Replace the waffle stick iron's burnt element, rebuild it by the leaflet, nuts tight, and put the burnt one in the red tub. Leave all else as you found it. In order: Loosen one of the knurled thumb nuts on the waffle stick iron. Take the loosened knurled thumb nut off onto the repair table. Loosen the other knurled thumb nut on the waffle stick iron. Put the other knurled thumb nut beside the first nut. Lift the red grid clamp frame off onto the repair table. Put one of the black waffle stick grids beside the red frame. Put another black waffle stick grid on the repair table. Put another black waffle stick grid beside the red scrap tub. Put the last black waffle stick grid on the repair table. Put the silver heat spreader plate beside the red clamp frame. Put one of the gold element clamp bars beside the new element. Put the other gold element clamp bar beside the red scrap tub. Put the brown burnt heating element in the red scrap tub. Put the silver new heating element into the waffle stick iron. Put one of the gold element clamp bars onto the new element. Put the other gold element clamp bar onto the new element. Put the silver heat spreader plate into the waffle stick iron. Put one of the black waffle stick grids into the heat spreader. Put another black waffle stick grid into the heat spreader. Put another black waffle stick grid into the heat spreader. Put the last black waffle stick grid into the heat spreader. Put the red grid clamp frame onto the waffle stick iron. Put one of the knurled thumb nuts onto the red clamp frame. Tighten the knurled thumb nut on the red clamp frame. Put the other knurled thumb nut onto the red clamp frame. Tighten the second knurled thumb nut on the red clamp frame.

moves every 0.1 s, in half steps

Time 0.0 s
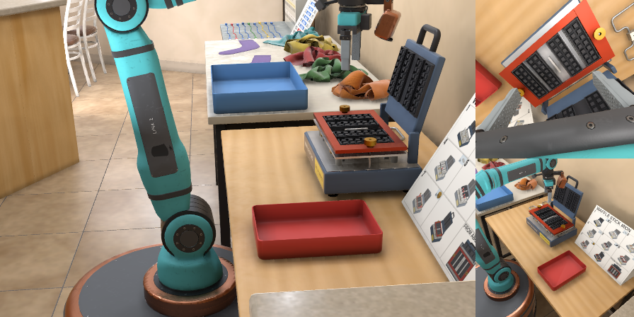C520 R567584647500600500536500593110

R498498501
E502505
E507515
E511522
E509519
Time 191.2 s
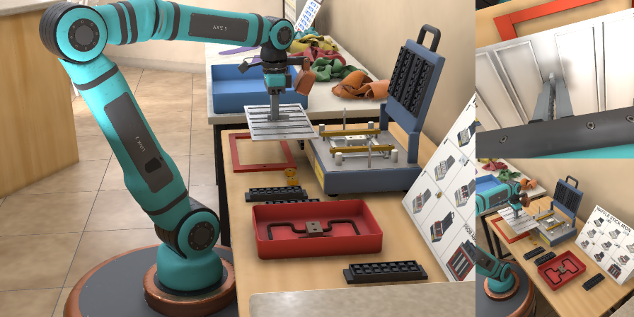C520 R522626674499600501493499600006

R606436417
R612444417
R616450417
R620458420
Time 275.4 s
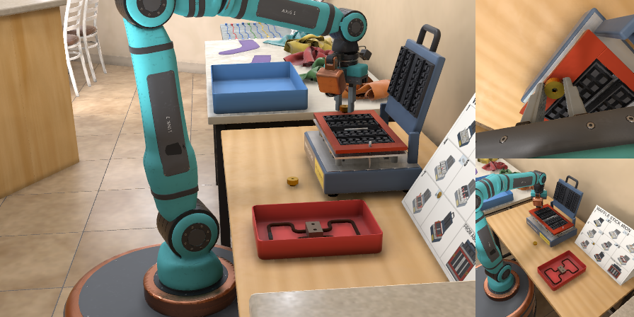C520 R569624679500600500582500442027

R497498500500500500507
hold
hold
R497498500500476500500
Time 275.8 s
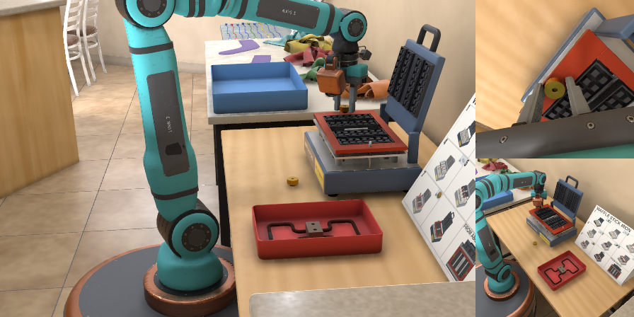C520 R569624679500600500582500442034

R499498498500434500500
R499498498500394500500
R497496499500372500500
R497496499499364498500
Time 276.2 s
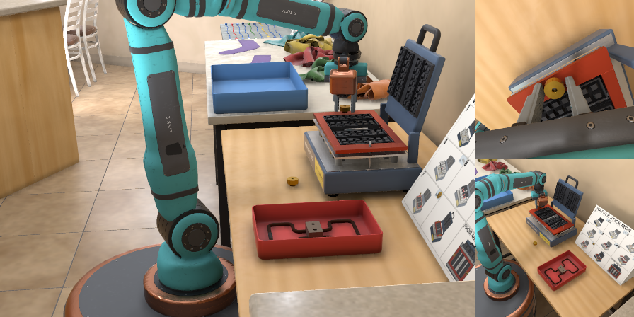C520 R569624679500600500599500486034

R498496500500362498500
R498498500500360498500
R498498499500360500500
R498498499500360500500
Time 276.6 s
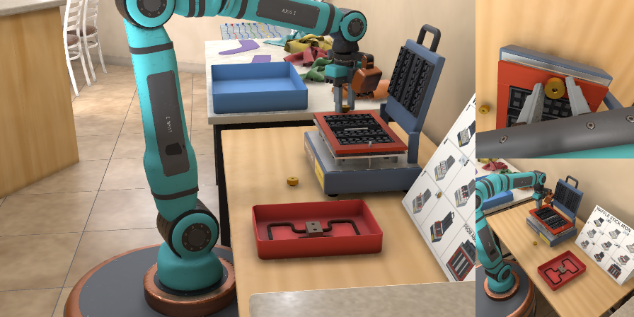C520 R569624679500600500579500561034

R498498499500362500500
R497498500500362500500
R497498499500362500500
R497498499500362500500
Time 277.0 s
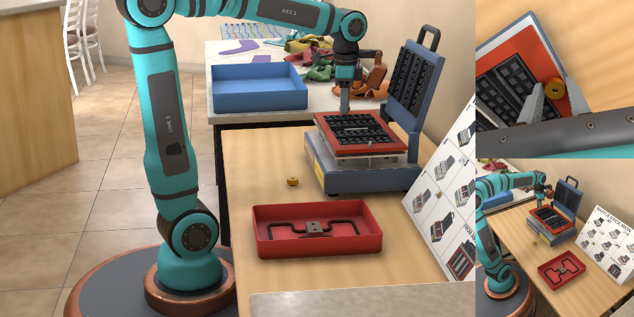C520 R569624679500600500521500598034

R498498498500362500500
R498498500500362500500
R498496499500360500500
R498496499502360501500
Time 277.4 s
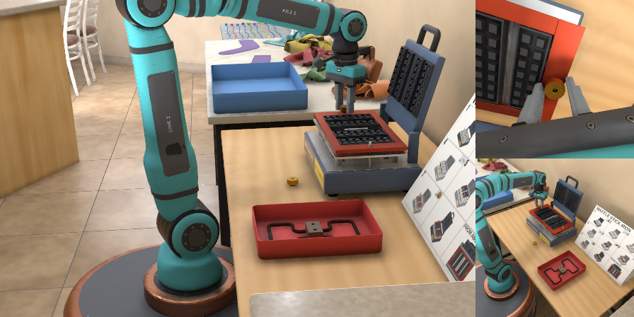C520 R569624679500600499437501578034

R498496499502360501500
R497498500500362500500
R497498499500362500500
R498498499500362500500
